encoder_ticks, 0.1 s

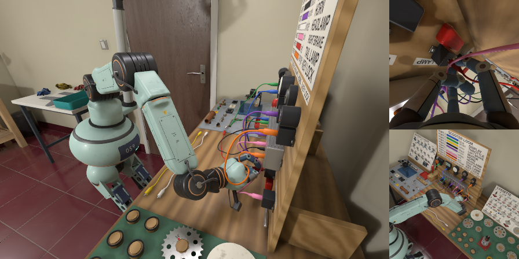R joints 25 61 76 -84 -74 -60, 667 -70 908, 62 75 -22, -78 61 -13, 18, tips 0 28 101, 14 3 145, -9 1 141. Torso joints 268. Base. Camera 658 -554 1305, -35 80 -48, 92 38 -4
2332,2736,2908,1098,1209,1363,18,0,28,101,14,3,145,-9,1,141,268,0,0,2048

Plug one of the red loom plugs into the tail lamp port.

2330,2739,2902,1099,1212,1366,17,0,28,101,17,6,143,-14,4,140,268,0,0,2048
